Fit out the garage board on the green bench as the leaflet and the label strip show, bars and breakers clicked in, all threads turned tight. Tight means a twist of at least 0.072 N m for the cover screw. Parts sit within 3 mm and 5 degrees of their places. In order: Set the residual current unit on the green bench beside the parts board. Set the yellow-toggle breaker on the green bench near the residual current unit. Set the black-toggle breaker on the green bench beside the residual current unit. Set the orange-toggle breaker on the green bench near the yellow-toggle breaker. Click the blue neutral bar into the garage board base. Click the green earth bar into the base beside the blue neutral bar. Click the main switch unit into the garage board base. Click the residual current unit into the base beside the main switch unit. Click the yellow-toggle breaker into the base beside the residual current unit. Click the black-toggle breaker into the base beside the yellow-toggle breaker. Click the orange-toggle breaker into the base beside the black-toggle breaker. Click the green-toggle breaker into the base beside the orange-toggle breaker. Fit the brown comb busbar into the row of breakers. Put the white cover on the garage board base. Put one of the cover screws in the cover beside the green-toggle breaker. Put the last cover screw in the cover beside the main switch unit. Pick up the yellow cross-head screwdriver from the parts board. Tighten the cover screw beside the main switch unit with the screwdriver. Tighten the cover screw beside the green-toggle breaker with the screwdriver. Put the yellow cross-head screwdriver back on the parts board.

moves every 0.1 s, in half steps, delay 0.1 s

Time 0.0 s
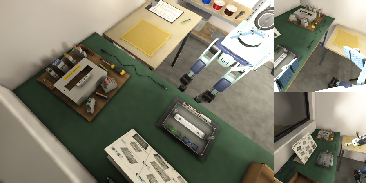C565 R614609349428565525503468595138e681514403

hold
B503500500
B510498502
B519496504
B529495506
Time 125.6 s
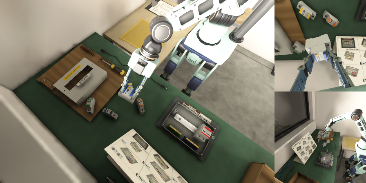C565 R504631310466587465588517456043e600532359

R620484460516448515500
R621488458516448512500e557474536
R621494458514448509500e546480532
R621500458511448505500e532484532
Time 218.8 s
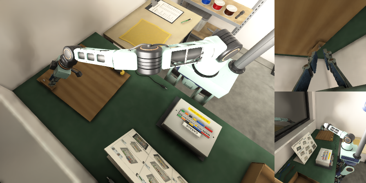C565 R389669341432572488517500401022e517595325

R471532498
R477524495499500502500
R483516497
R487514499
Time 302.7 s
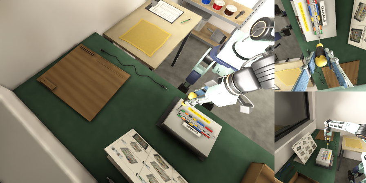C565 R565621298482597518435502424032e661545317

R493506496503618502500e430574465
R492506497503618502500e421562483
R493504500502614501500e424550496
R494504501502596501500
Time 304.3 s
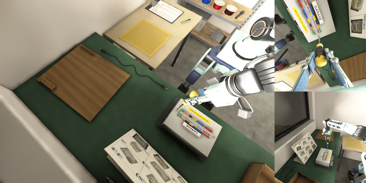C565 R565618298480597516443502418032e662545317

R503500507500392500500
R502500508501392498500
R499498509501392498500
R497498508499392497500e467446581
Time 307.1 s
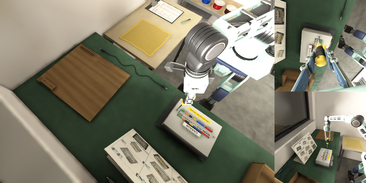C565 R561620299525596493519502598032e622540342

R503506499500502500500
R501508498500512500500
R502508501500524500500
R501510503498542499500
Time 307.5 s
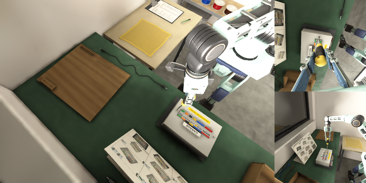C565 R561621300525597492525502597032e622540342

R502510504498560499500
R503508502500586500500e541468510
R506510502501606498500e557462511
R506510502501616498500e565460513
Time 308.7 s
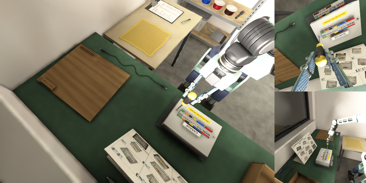C565 R565621300475596489548502412032e660527339

R503510492501618498500e536566402
R501510491501618498500e519578400
R499508490502618501500e499586409
R495508492502620501500e477588421
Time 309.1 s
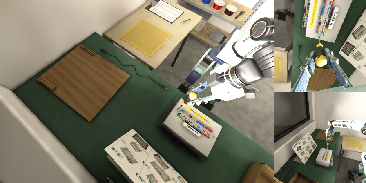C565 R566621299476597508474502403032e664537324

R494508494502618501500e455584436
R493508496502616501500e439576454
R492508497502618501500e427568470
R492508497502620501500e417560485
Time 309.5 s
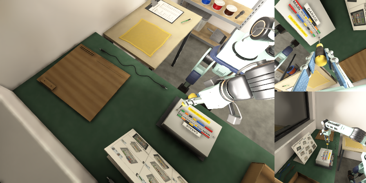C565 R564621297494597525405502469032e651558309

R493506500502616501500
R494506501502596501500
R496506502503570499500
R500500500503534499500
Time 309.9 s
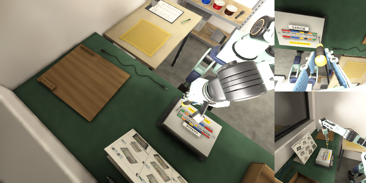C565 R563621297510597524406502533032e638564310

R503494499501500498500
R504488500500470500500
R506486502500448500500
R506490502500422500500e554480490
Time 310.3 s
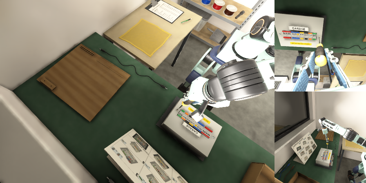C565 R563620297509597525404502527032e637564311

R507492500500402500500
R509492501500394500500
R510494504500392500500
R507498507500390500500e573440530
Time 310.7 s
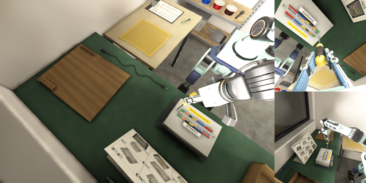C565 R564618297490597524410502457032e651556310

R507500507500390500500e560436540
R505498508500390500500
R502498508500392500500
R499500509500392500500
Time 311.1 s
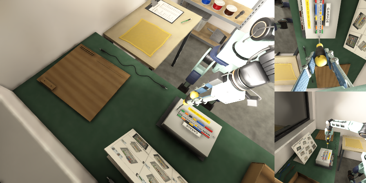C565 R566618299474596507480501402032e665537324

R497500508501392498500
R497498508501394498500e467448581
R496498507498392499500e458460573
R495498504498390499500
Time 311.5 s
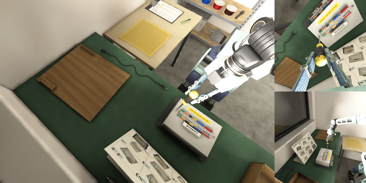C565 R565618300478597486558502418032e659525342

R494498506500392500500
R493498503500392500500
R493500500498390499500
R491500499497392501500e438522496
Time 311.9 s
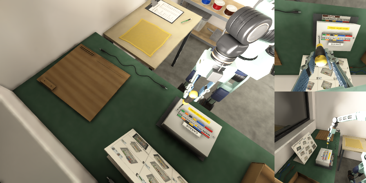C565 R564618301495597475599501486032e646525348

R491500499497392501500e439530487
R493500496499392502500e434534484
R492500495500390500500e434538484
R494500494500392500500e438542482
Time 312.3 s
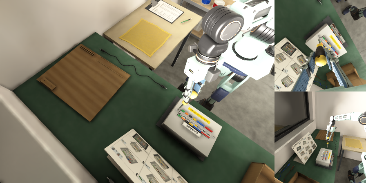C565 R562618301513597477584501554032e636530346

R494500494498396499500e446544480
R496500495497412501500
R495500497497436501500
R498500499498464499500
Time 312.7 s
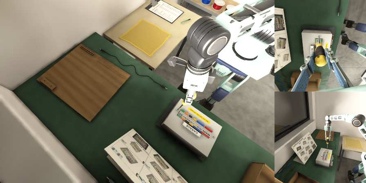C565 R561618299525596492524502597032e622540342

hold
hold
hold
R500504500501500503500
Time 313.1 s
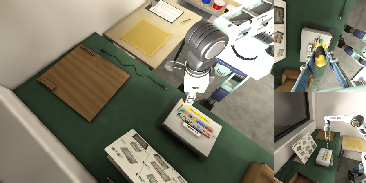C565 R561618300526596493519502598032e621541342

R499508502501500506500
R502508501
R502506501
R501506498
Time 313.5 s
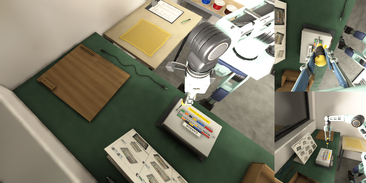C565 R561620300524597494519502598032e623540341

R503508499500502500500
R502508501500512500500
R499506502500526500500
R499508502500542500500
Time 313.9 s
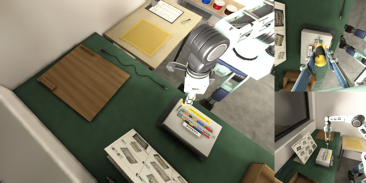C565 R561621300524597491529502596032e624539342

R501508503500560500500
R504508505499584502500e543468511
R505508503499606502500e559460512
R506508502502616501500e566460511
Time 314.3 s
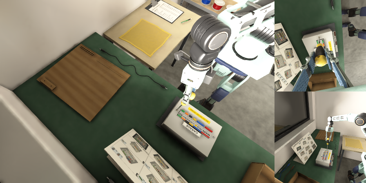C565 R562621301517597480571502571032e628535344

R506508499502616501500e567464510
R506508499500618500500e568470508
R506508499500618500500e568476501
R506510499500618500500e566486490
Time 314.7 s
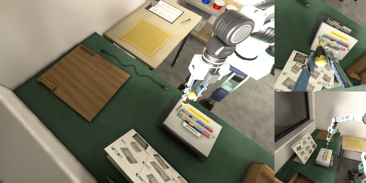C565 R564621301496597475600502492032e643527347

R505510496500620500500e565498473
R505510496502618501500e561514453
R504510493502618501500e559532431
R502510494502618501500e552550412
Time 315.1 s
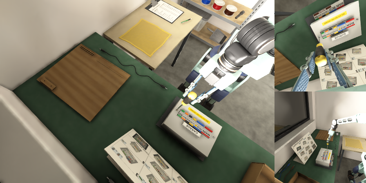C565 R565621301478597486557502418032e657526342

R500508493502618501500e538566403
R498508492502620501500e522580402
R498508492502618501500e503586410
R498508492501618503500e481588422
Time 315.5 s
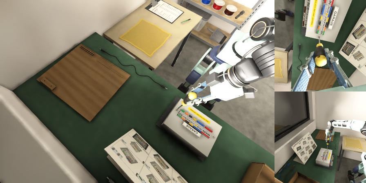C565 R565621299477597511463501407031e664543318

R495506492501618503500e459582438
R493506493501618503500e439576454
R492506495501618503500e427566470
R492506497501618503500e423554487
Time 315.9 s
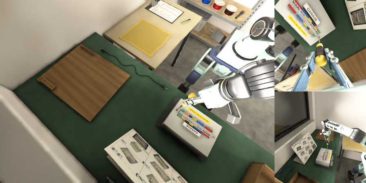C565 R564621297491597524409502459031e655555310

R493506500501614503500e426544498
R493506500501596503500
R496504500501570503500
R498498499501534503500
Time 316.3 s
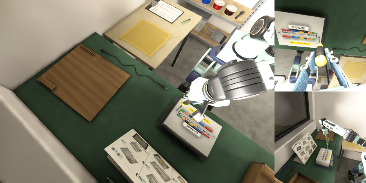C565 R563622297511597523407502538031e637565310

R500492500501500503500
R501488498501470503500
R504486500502448501500
R507490500500422500500e552478493
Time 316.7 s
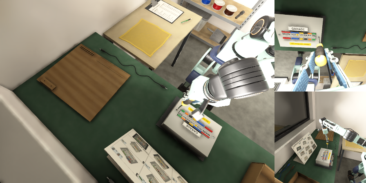C565 R563620297506597525402501522031e641563310

R509492501500402500500e570468495
R508492503502392501500e578456505
R507494504503392499500e575448517
R506498506503390499500e567440529
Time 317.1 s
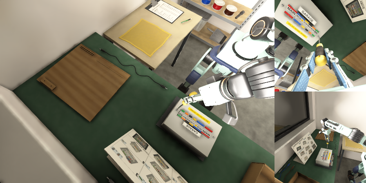C565 R564618298487597523415501447031e657554311

R506500506501392498500e556434543
R505500508501392498500e540428556
R503500507500392500500e521424571
R500498507500392500500
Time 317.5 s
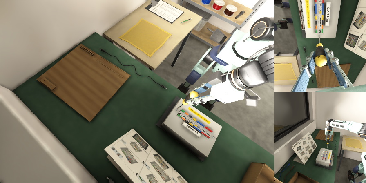C565 R565618299474596507480501402031e666538323

R500498507501392498500
R497498508501392498500e466444583
R496498507500390500500e457458575
R495500504500390500500e449472562
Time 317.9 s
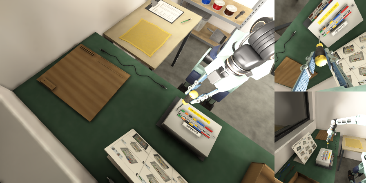C565 R565618301477597487557502418031e659526340

R492498505500390500500
R492498502500390500500
R492498502500392500500
R493500500500390500500e438520496
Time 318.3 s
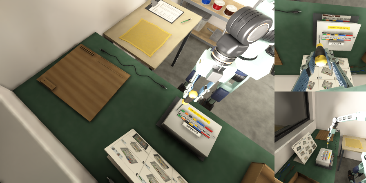C565 R564618301491597476597502475031e650524347

R492500497500390500500
R493500496500390500500
R493500496500392500500
R494500494500392500500
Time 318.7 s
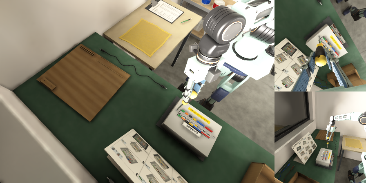C565 R562618301514597479579502562031e633532345

R494500494500396500500e450542478
R496500495499412502500e461536480
R497500498498434499500
R497500501500464500500
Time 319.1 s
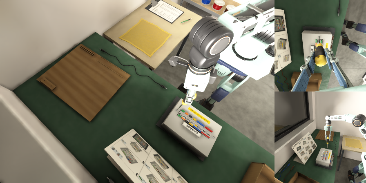C565 R561618300524597493525501597031e623540342

R497500501499488502500
hold
hold
R501506498499502497500
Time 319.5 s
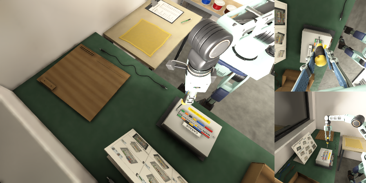C565 R561618300524597494519502598031e623540342

R501510498500500496500
R501510498499500497500
R501508498
R503506499
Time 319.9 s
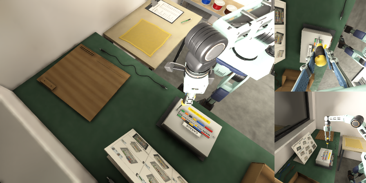C565 R561620299526596493519502598031e622541341

R503506499500502500500
R502508501500512500500
R502508501500524500500
R502508501500542500500
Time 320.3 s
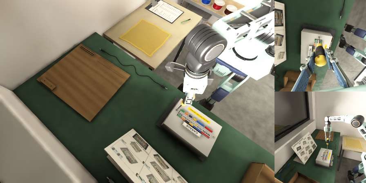C565 R561621300525597491528502596031e623540342

R503508502501560498500
R504508505501586498500e540468509
R507508504500606500500e557460511
R508508503501616498500e566460511
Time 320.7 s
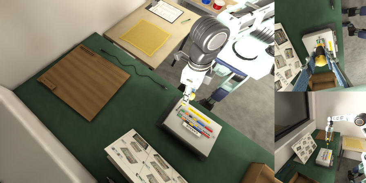C565 R562621301515596478578502562031e632532344

R506508502501616498500
R507508500501618498500
R507508500501618498500
R508510498501618498500e567490484
